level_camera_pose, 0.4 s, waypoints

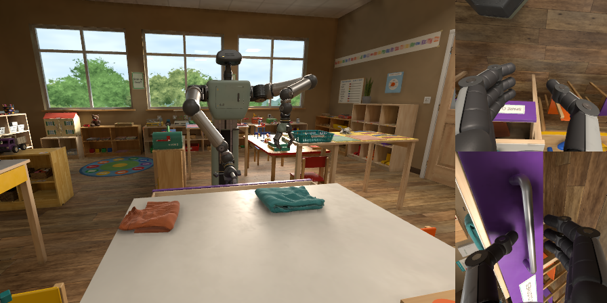R 34 465 1078, 15 53 -83, -11 85 52, 39, tips 0 -29 145, 23 27 147, 0 27 147, -23 28 147. L 353 286 1363, 1 100 1, 99 -1 17, 47, tips 0 33 145, 23 -32 147, 0 -32 146, -23 -32 146. Base. Camera 1167, 0 23 97, 100 0 0
R508616520515553417489585552039t500500500i500500500m500500500r500500500 L588571591501600501599499517047t500500500i500500500m500500500r500500500 B500500500

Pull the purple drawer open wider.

R508616520515553417489585552023t500507500i500492500m500490500r500492500 L588571591501600501599499517048
